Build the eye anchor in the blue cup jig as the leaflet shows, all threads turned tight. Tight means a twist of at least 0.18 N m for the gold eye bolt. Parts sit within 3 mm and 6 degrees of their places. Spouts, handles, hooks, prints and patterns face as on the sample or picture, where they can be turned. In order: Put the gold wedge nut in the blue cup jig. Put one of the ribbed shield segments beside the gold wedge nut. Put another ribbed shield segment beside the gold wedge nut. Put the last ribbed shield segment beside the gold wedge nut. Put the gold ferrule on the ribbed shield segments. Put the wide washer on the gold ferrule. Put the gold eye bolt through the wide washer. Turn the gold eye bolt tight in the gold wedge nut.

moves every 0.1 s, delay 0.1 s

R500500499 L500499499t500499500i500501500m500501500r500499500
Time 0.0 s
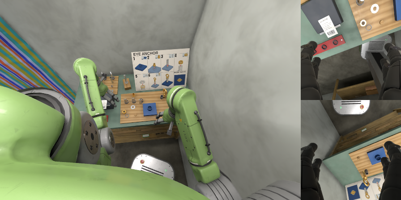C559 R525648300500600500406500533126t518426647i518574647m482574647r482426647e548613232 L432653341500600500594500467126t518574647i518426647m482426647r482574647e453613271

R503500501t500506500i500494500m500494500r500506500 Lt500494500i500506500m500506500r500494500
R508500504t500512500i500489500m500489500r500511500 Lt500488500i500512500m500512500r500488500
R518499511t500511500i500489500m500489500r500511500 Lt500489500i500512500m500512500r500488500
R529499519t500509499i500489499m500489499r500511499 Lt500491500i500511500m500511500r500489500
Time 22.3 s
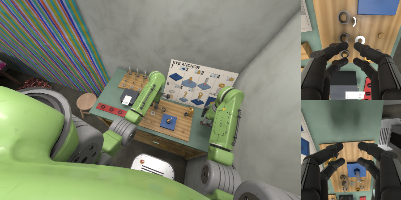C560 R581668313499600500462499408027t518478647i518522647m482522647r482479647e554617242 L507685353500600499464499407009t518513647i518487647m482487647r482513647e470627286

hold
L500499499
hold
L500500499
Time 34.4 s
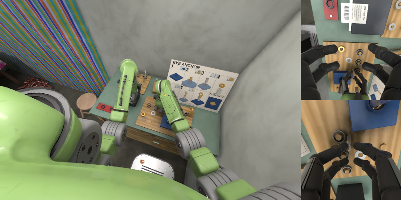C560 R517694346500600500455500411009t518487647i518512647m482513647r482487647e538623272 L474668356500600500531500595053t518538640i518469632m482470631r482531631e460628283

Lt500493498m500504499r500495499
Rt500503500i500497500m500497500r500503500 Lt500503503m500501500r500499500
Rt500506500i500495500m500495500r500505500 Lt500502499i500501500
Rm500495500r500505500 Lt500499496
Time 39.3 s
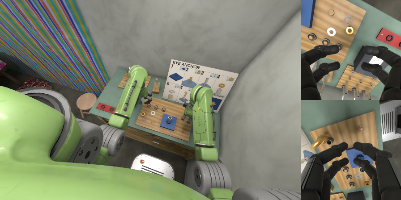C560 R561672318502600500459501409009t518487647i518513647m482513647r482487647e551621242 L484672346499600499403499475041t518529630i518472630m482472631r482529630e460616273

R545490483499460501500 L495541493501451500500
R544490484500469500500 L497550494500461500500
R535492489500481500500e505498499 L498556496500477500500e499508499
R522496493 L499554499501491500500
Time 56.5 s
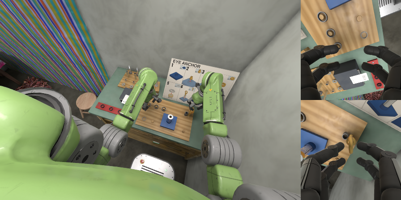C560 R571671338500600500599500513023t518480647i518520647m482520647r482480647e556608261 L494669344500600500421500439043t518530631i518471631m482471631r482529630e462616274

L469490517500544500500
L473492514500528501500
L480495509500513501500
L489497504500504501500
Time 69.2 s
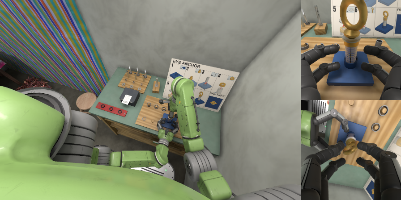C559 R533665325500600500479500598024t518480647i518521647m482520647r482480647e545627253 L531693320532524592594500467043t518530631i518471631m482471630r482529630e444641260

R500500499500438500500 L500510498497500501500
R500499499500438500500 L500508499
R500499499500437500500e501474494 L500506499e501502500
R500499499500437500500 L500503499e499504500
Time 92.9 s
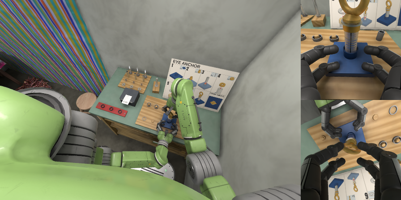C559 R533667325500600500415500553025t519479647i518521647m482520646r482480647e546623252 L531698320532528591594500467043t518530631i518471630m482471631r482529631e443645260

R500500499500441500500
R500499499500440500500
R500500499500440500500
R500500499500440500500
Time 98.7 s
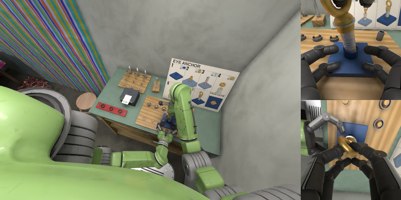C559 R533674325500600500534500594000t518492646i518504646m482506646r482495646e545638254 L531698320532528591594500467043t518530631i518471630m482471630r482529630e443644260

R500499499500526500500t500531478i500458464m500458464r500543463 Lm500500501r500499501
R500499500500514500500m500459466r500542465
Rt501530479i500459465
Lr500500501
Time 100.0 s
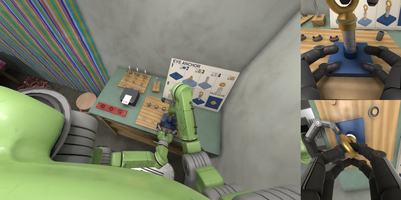C559 R536674325500600500542500591000t518494645i518503645m482505645r482496645e546638253 L531698320532528591594500467043t518530631i518471630m482471631r482529631e443644260

R506499498500484500500t500519490i500471481m500471482r500529481e502494496 Le500501500
R505499498500487500500t500513494i500479488m500479489r500521488e502495497
R503500498500491500500t500515492i500477486m500477487r500523486e501495497 Lr500501500e500502500
R501500499500495500500t500519490i500473483m500472483r500528483
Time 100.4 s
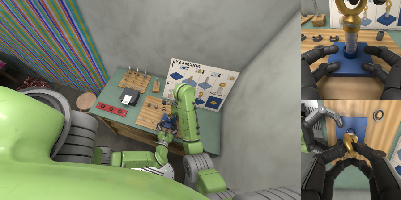C559 R538674324500600500522500598000t518493645i518503645m482506646r482496645e547636252 L531698320532528591594500467043t518530631i518471630m482471631r482529631e443645260

Rt500522487i500469478m500468479r500532478
Rt500525484i500465474m500465474r500536474
Rt500528481i500462469m500461470r500539469
R500499500t500528481i500461468m500460469r500540468
R500499500501498500500t500519487i500472479m500471479r500529479
R500499500501494500500t500500497i500497495m500495495r500504495
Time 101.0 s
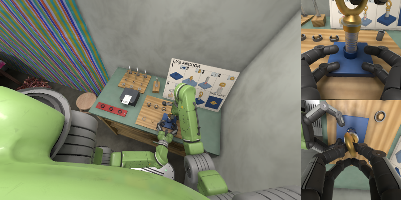C559 R538674324500600500519500598000t518494645i518503645m482505645r482496645e547636251 L531698320532528591594500467043t518530631i518471630m482471631r482529631e443645260

R501500501500490500500t500486501i500516501m500515501r500484501
R501500502500486500500t500484502i500519503m500517502r500482502
R500499502500485500500
R499500501500485500500t500495501r500492501
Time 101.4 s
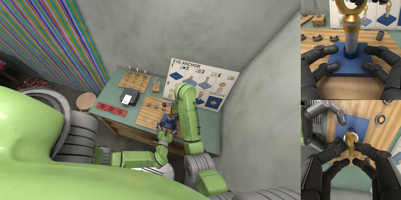C559 R538674325500600501503499600020t518481646i518516646m482517646r482483646e547635252 L531698320532528591594500467043t518530631i518471630m482471631r482529631e443645260

R498501501500490500500i500503500m500502500
R495501500500495500500
R491502499500497500500i500499499r500501500
R489503499500497500500t500501500i500499500
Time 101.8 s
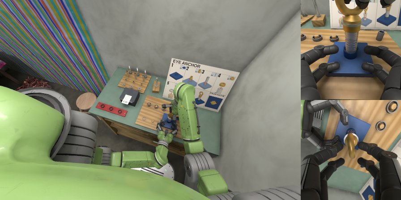C559 R537674325500600500491500600027t518478646i518522647m482521646r482478646e546635252 L531698320532528591594500467043t518530631i518471630m482471631r482529631e443645260

R490503499m500499500
R493502499500499500500
R497501499500499500500t500501500i500499500r500501500
R499500499 Lr500499500
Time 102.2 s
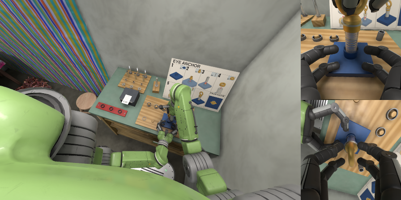C559 R533676325500600500488500599025t518479646i518521647m482521646r482479646e545635252 L531698320532528591594500467043t518530631i518471630m482471631r482529631e443645260

Lr500499500
hold
Rt500501500i500497499m500498500r500502500
Rt500504500i500494499m500496500r500505500
Ri500495500 Lr500500499
R500500500t500504500i500496500m500496500r500505500 Lr500500499
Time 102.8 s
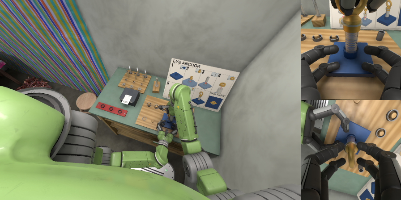C559 R533676325500600500488500599021t518481646i518518646m482519646r482481646e545635252 L531698320532528591594500467043t518530631i518471630m482471631r482529631e443645260

R500501500500501501500t500504500i500496500m500496500r500505500 Lr500501500
R500501499500506501500i500495500m500496500r500505500
R500500499500512500500t500504500m500496500r500504500 Lr500500501
R500500500500520500500t500504500m500501500
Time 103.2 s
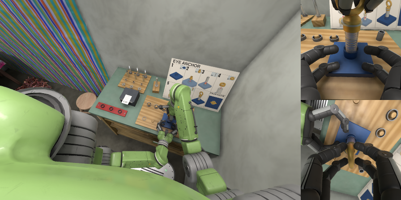C559 R533676325499600500491500600011t518486646i518513646m482515646r482487647e545636252 L531698320532528591594500467043t518530631i518471630m482471630r482529630e443645260

R500500500500525500500t500507498i500490496m500489496r500510496 Lm500499501
R500500499500527500500t501515493i500479489m500476489r500521489
R500500499500525500500t501522488i500473483m500466481r500527483
R500500500500519500500i500478487m500467482r500521487
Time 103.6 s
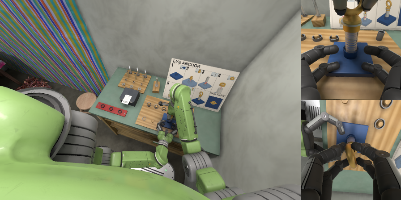C559 R533676325499600500523500597006t518485647i518507645m482517647r482495644e545637253 L531698320532528591594500467043t518530631i518471630m482471631r482529631e443645260

R500499500500513500500i500480488r500519489
R500499499500507500500i500479488m500466481r500520489
Rt500523488m500465481r500520488
hold
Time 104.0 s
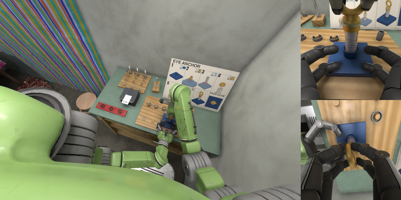C559 R533676325499600500541500591005t519485647i518506644m482516647r482496643e545638253 L531698320532528591594500467043t518530631i518471630m482471631r482529631e443645260

hold
R500499500500504500500t500526486i500476486m500462478r500523486
R500499500500508500500t500527485i500475485m500461477
R500499500500511500500m500461476
R500499500500512499500t500526485
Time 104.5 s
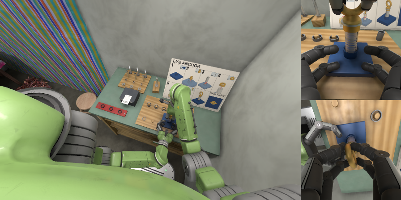C559 R533676325499600500547500588004t518486647i518506644m482516647r482496643e545638253 L531698320532528591594500467043t518530631i518471630m482471631r482529631e443645260

R500499500501512499500m500462477
R500499499501511500500
Rt501529484i500474484m500459474r500525484
Rt501531482i500474483m500457471r500525483 Lr500501500
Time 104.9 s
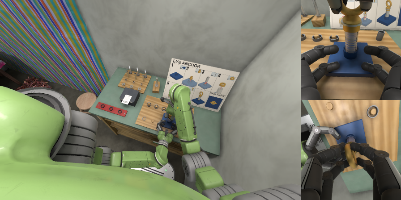C559 R533676325500600501559499581004t518484646i518505644m482517647r482497643e545638253 L531698320532528591594500467043t518530631i518471630m482471631r482529631e443645260

R500499500500502500500i500473483m500456471r500525483
Rt500531482i500474483m500457472
Ri500474484r500525484
R500498500500502500500
R500498500500507500500 Lr500501501
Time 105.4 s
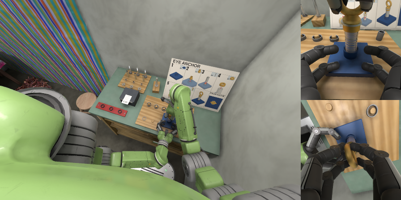C559 R533676325500600501559500581004t518485646i518505644m482517647r482498643e545638253 L531698320532528591594500467043t518530631i518471630m482471631r482529630e443645260

R500498500500513500500
R500499499500515500500
R500499499500514499500i500475485r500523485
R500498500500509499500 Lm500499500
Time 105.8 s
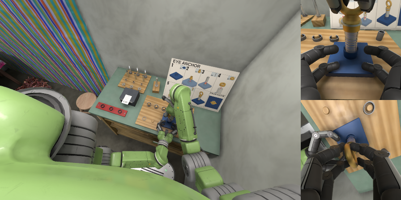C559 R533676325500600501571500570004t518484646i518505644m482517647r482499642e545639253 L531698320532528591594500467043t518530631i518471630m482471631r482529631e443645260

Rr500520488 Lm500500499
R500499500500502500500r500516490 Lm500500499
hold
Ri500477486m500458472r500515491
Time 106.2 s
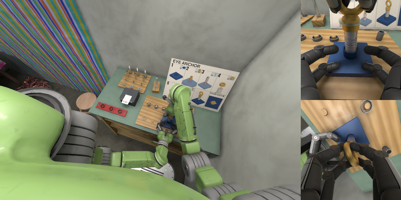C559 R533676325500600501574500568005t518484646i518505644m482514646r482502641e545639253 L531698320532528591594500467043t518530631i518471630m482470630r482529631e443645260

R499499501499499499500t500525487i500482490m500469481r500510494 Lm500501500
R498500501499487500500t501502500i500495498m500496498r500505498
R498500502500475500500t501492503i500501501m500509503r500502500 Lr500501500
R499500501500470500500t501491503i500502501m500509503r500501500 Lm500501501
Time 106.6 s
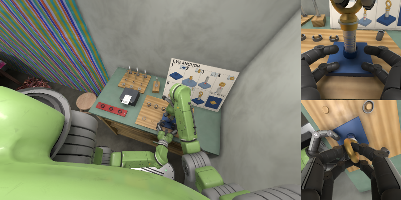C559 R533676325500600501562499579000t517490645i518504644m482511645r482500642e545638253 L531698320532528591594500467043t518530631i518471630m482470630r482529631e443645261

R499500500499472500500t501491502i500503500m500507501r500499500
R499497499499479500500t501494501i500503500m500505501r500498500
R499494499500486500500t501495500i500504500m500505500r500496500
R500493499500492500500t500498500m500503500
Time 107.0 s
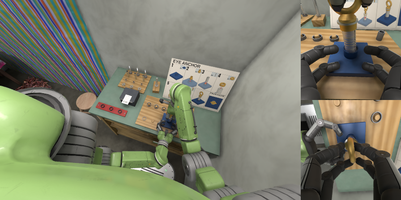C559 R533675325499600500536500593010t518481647i518507644m482518647r482498643e545637253 L531698320532528591594500467043t518530631i518471630m482471630r482530631e443645260

R500494499t500501500
R500495500
hold
Rr500501500 Lm500499501
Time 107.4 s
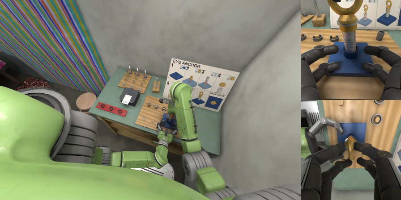C559 R533673325500600500532500595013t518481647i518510645m482520647r482495643e545636254 L531698320532528591594500467043t518530631i518471630m482471630r482530631e443645260

hold
Ri500501500r500499500
Rt500494500i500512501m500505500r500485503 Lr500499500
Ri500513502r500482504
Ri500512502r500484503
Rr500490502
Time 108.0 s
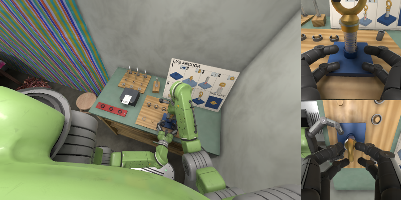C559 R533673325500600500532500595028t518476647i518520646m482524647r482483646e545636254 L531698320532528591594500467043t518530631i518471630m482471630r482530631e443645260

hold
Ri500502500 Lm500499501
hold
Rr500499500
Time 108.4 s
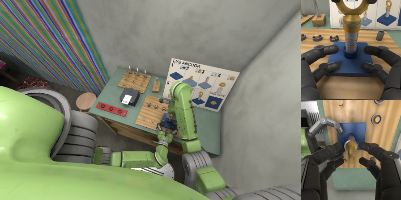C559 R533673325500600500532500595033t518475647i518524647m482525647r482476647e545636254 L531698320532528591594500467043t518530631i518471630m482471630r482529631e443645260

hold
hold
R500500500500498500500t500506500i500494500m500494500r500506500
R500500500500497499500t500512500i500489500m500488500r500512500 Lm500498501
R500500500500496499500t500513500i500488500m500487500r500512500
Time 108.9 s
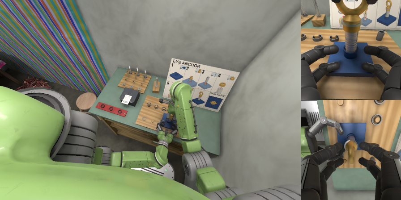C559 R533673325500600500530500595029t518478647i518523647m482523647r482478647e545636254 L531698320532528591594500467043t518530631i518471630m482471630r482529631e443645260

R500501500500496500500t500502499i500497499m500496499r500503499 Lm500498502
Rt500507497i500489496m500489496r500511496
Rt500503500i500496500m500497500r500504500
R500497499t500506499i500493498m500492498r500507498
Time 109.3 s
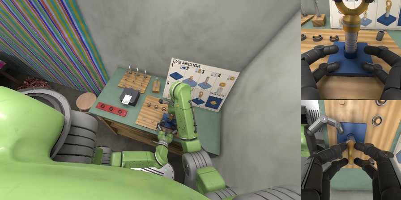C559 R533673325500600500527500596008t518488646i518512645m482512646r482488646e545636254 L531698320532528591594500467043t518530631i518471630m482471631r482529631e443645260

R500494499t500510496i500487494m500485493r500514494e500494498 Le500501500
R500494500t500515493i500479489m500477488r500522489e500493499
R500494500t500513494i500481491m500479490r500520490e500494500
Rt500513494i500481491m500480490r500520490e500497500
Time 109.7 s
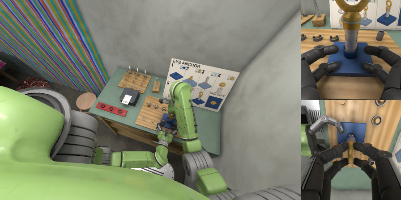C559 R533672325500600500527500596006t518490646i518511645m482511646r482489646e545634254 L531698320532528591594500467043t518530631i518471630m482471631r482529631e443645260

R500497499 Lm500498501
hold
hold
hold
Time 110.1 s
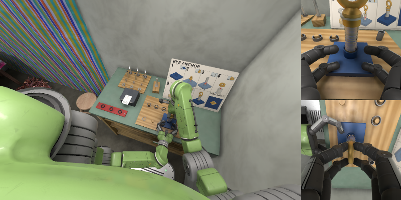C559 R533671325500600500527500596006t518489646i518511645m482511646r482489646e545634254 L531699320532528591594500467043t518530631i518471630m482471631r482529631e443645260

R500499500501494500500
R500499500501487500500
R499499499500476500500
R500499499500466500500
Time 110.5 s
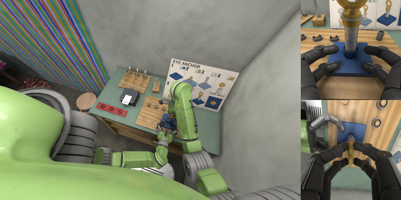C559 R533672325500600501515499599006t518489646i518511645m482511646r482489646e545634253 L531699320532528591594500467043t518530631i518471630m482471631r482529631e443645260

R500498500500454500500 Lm500499500
R500499500500446500500
R500499499500443500500
R500499499501442500500
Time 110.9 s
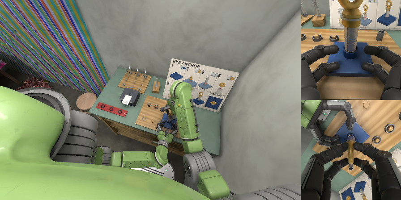C559 R533672325500600500441500581006t518489646i518511645m482511646r482489646e545631252 L531699320532528591594500467043t518530631i518471630m482470630r482529631e443645260

R500498500501442500500e501489497 Lm500499501e500501500
R500498500500442500500
R500498499500442500500
R500499499500442500500
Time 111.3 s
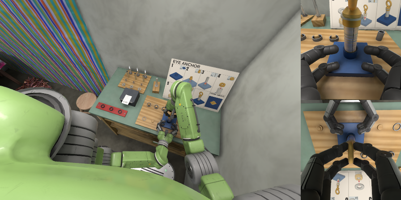C559 R533671325499600500401499512006t518489646i518511645m482511646r482489646e545627252 L531698320532528591594500467043t518530631i518471630m482470630r482529631e443645260

R499499499500441500500
R499499500500442500500
R500499499500442500500
R500499499501443500500
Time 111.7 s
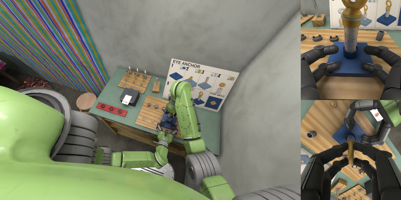C559 R533671325499600499424499435006t518489646i518511645m482511646r482489646e546623251 L531698320532528591594500467043t518530631i518471630m482470630r482529631e443645260

R500499499501449500500
R500499499500458500500e500490499 Lm500500501e500501500
R500498500500469500500
R500499499500480500500
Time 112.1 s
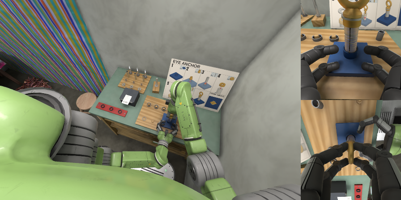C559 R533671325500600499476499403006t518489646i518511645m482511646r482489646e546620251 L531698320532528591594500467043t518530631i518471630m482471631r482529631e443645260

R500500500500490500500
R500502499
R500503499
R500503499 Lr500501500
